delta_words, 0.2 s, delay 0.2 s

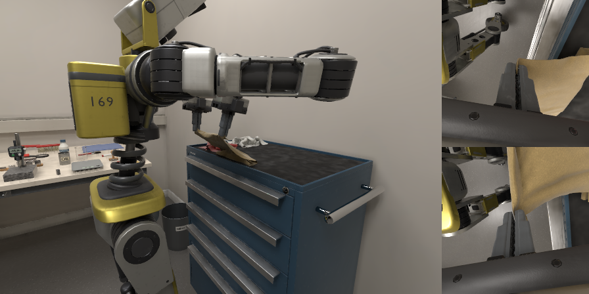R 8 90 678, -23 97 5, 80 16 58, 2. L -99 96 847, -3 97 -23, 83 16 54, 3. Base. Camera 614, 0 20 98, 100 0 0

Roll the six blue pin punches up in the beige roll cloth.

R left 14 down 41 near 10 tipnear 2 ccw 1 tipleft 2 open 3 L left 13 down 38 near 9 tipnear 2 cw 1 tipleft 3 open 2 B500500500
